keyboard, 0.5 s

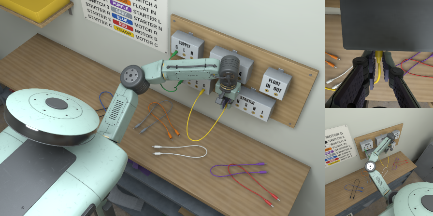R 247 1151 971, 9 98 15, 84 0 -54, 11. Base. Camera 1410, -1 77 64, 100 1 0

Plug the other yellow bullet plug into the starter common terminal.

> a2 s4 z15
